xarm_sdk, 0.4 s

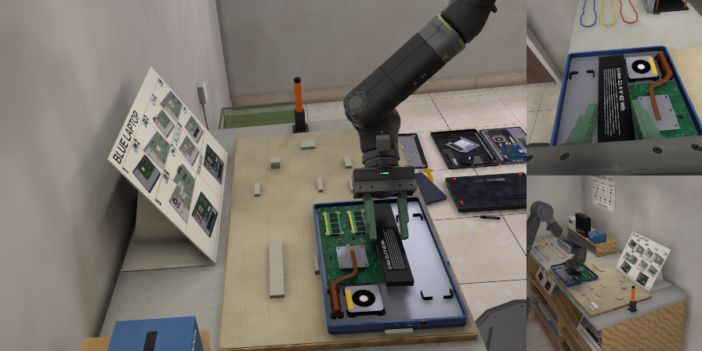R 410 396 82, -32 71 -63, 90 43 3, 45. Base. Camera 226 1138 724, 42 -72 -55, -89 -44 -10
arm.set_servo_cartesian([410.4, 396.1, 81.6, 177.7, -51.0, 117.3])
arm.set_gripper_position(349)
base.move(0.0, 0.0, 0.0)

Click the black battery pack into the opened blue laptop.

arm.set_servo_cartesian([355.9, 368.2, 67.2, 180.2, -49.9, 116.0])
arm.set_gripper_position(273)
base.move(-0.1, 0.1, 0.0)
